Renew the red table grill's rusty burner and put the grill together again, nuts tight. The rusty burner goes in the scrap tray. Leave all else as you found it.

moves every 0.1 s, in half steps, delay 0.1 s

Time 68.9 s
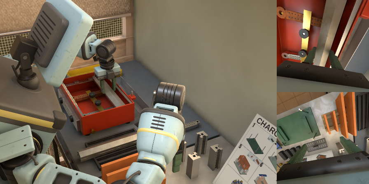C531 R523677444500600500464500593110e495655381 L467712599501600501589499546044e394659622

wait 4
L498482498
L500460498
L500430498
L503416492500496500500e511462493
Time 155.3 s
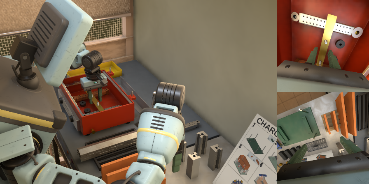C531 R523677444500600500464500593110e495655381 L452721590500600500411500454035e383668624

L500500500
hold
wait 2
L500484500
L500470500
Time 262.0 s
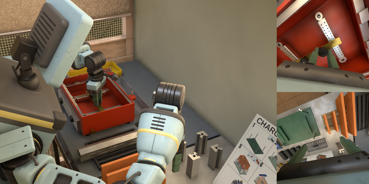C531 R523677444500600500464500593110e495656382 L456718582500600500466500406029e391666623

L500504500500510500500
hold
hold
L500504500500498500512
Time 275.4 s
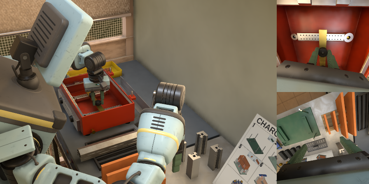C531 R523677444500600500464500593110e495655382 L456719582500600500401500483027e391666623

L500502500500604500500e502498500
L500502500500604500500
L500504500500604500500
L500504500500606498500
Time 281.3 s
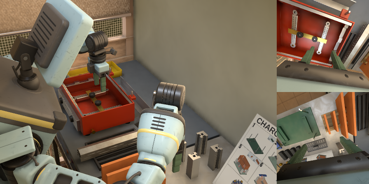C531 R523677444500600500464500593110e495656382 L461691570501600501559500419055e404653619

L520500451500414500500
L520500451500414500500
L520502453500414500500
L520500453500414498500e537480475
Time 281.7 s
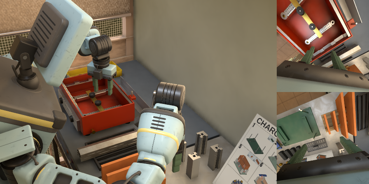C531 R523677444500600500464500593110e495656382 L466691560500600500595500470055e413649614

L520500451500414498500e537474471
L520500451498416500500e536474469
L520500453498414500500
L522498453500414500500
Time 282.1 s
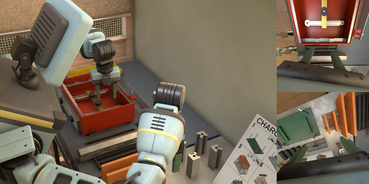C531 R523677444500600500464500593110e495656382 L471691549500600500595500531055e422644608

L520500453500414500500
L520500451500414500500e532474464
L520500453500414500500
L520500453500414498500
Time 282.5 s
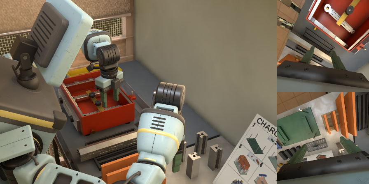C531 R523677444500600500464500593110e495656382 L475691539500600501557500582055e430640600

L520500453500414498500
L520500451500416500500e527474456
L520500453500418500500
L519500457500424498500
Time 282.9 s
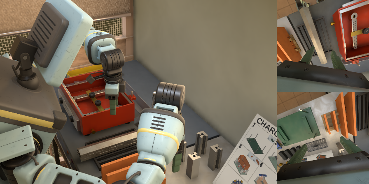C531 R523677444500600500464500593110e495656382 L480691529500600501498499600055e436635591

L512500470500444498500
L508500481500464500500
L505500491500482500500
hold
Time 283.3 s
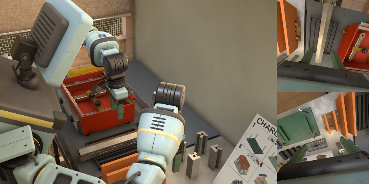C531 R523677444500600500464500593110e495656382 L483691522500600501456499590055e440632585

hold
hold
hold
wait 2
L500516500
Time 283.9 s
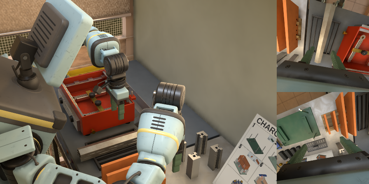C531 R523677444500600500464500593110e495656382 L483691522500600501454499589055e440632585

L500536500
L500562500e509524505
L498580500498500500500e512532502
L498590498e516542502
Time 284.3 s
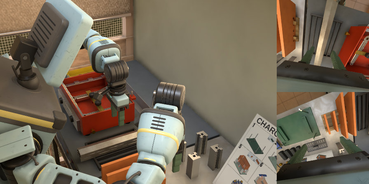C531 R523677444500600500464500593110e495656382 L483700522500600501454499589055e441635585

L500586498e516540500
L500570500
L498552500
L500536498
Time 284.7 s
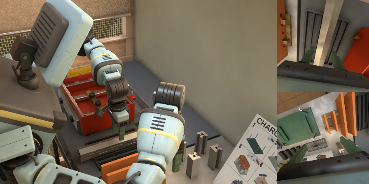C531 R523677444500600500464500593110e495656382 L483717522500600500454500589055e444643585

L500528500
L500516500
hold
hold
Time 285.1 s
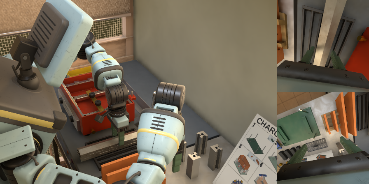C531 R523677444500600500464500593110e495656382 L483722521500600500454500589055e445647585

L500500500500500500460
L500500500500500500460
L500500500500500500460
L500500500500500500490
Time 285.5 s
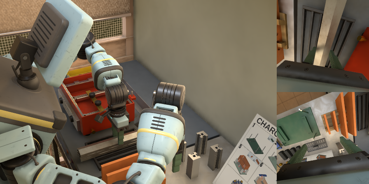C531 R523677444500600500464500593110e495656382 L483722521500600500454500589044e445647585

L500500500500500500490
L500500500500500500490
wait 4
L500482500
L500460500
L502432502
L499412506500502500500e480454505
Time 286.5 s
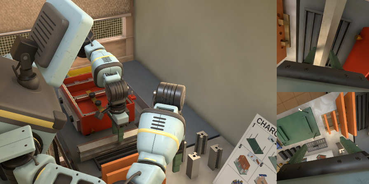C531 R523677444500600500464500593110e495656382 L483717521500600500454500589044e445645585

L495408527500516500500e470456518
L491422552500530500500e458470538
L484452579500544500500e449492557
L480476593500554500500e442510568
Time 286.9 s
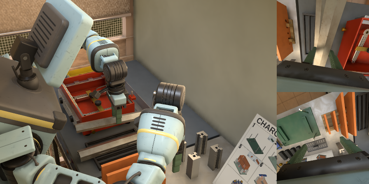C531 R523677444500600500464500593110e495656382 L481699529500600500469500595044e438637590

L481488601500558500500e438518568
L481494601500558500500e436520563
L481496599502558500500e436520555
L481494599502560500500e434522551
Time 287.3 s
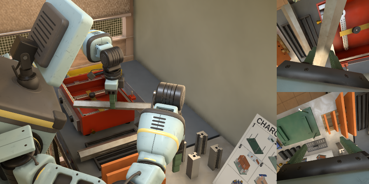C531 R523677444500600500464500593110e495656382 L477697551500600500511500599044e425640604

L479492602502560500500e431522547
L479494602500558500500e433524541
L481494601500558500500e434520535
L481494599502560500500e437516528
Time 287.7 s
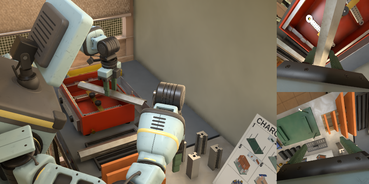C531 R523677444500600500464500593110e495656382 L472696573500600500553500585044e410645615

L481492599502560500500
L482496597502556500500
L486512578500546500500
L489532554500532500500
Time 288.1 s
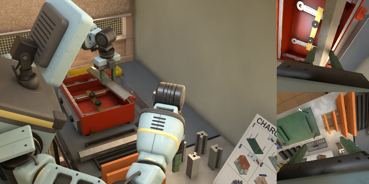C531 R523677444500600500464500593110e495656382 L467696594501600500583499556044e397650620

L495544525502516500500
L499548506
L502540498e498510502
L500532500e500502500
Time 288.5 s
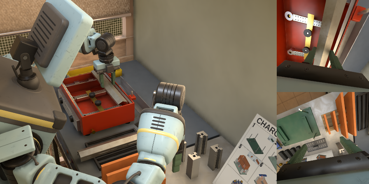C531 R523677444500600500464500593110e495656382 L466705599501600501589499546044e393654622

L500516498e500502500
Le500502500
hold
hold
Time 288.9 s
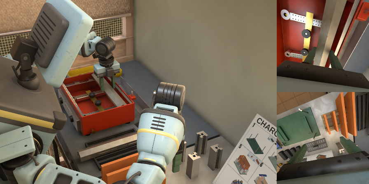C531 R523677444500600500464500593110e495656382 L466708599501600501589499546044e393655622

L504506501
L507514505498502500500
L504518503
L500516502500500500500
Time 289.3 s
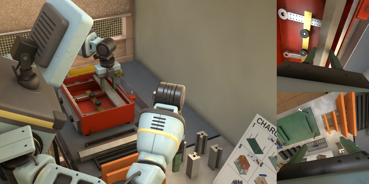C531 R523677444500600500464500593110e495656382 L467711599501600500589500546044e394656622

hold
L500502500
hold
L500500498
L500502498500500500510
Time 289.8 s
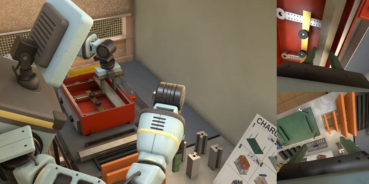C531 R523677444500600500464500593110e495656382 L467712599501600501589499546044e394656622

L498502498500500500507
hold
L500502500
hold
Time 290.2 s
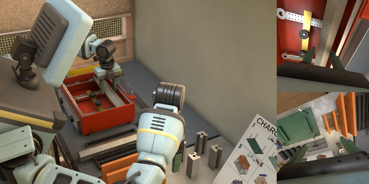C531 R523677444500600500464500593110e495656382 L467712599501600501589499546050e394657622

hold
hold
hold
L498482500
L498462496500502500500
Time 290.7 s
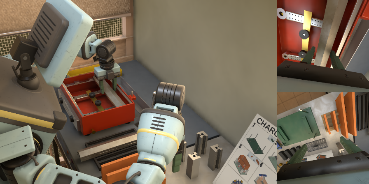C531 R523677444500600500464500593110e495656382 L467712599501600501589499546051e393657622

L500444484500510500500
L506442465500520500505
L512456434500536500500e535472487
L518478407500554502500e550476483
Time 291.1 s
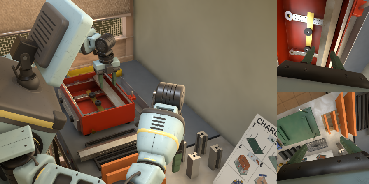C531 R523677444500600500464500593110e495656382 L467702595501600500592499539055e395653621

L521488396500562502500e564482478
L520492392500564502500e567484473
L523490394500562500500e570482467
L522490392500562500500
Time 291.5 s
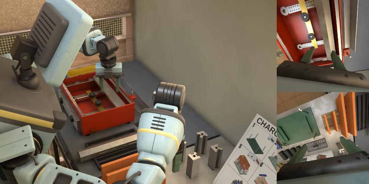C531 R523677444500600500464500593110e495656382 L471698574500600501600500497056e408649617

L522488392498562500500
L521490394498562500500
L521490394498562500500e573486442
L521490394500562500500e570484436
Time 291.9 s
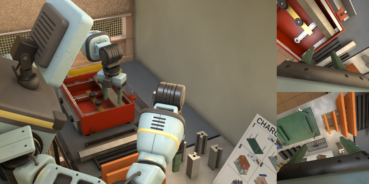C531 R523677444500600500464500593110e495656382 L476696551500600500588500453056e424646607

L523490396500562500500e568490433
L521492400500558500500e562498433
L516494423498544498500e545500446
L510496450498530498500e527496462
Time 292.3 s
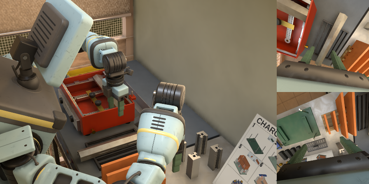C531 R523677444500600500464500593110e495656382 L481694529500600500558500418056e439644592

L505496477500514500500e512496482
L501498494500504500500
hold
hold
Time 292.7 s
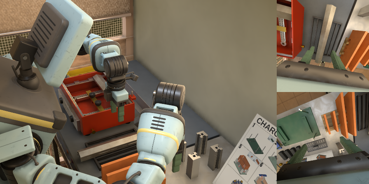C531 R523677444500600500464500593110e495656382 L483693522500600500546500411056e443643587

hold
hold
hold
L500518500
L500538500
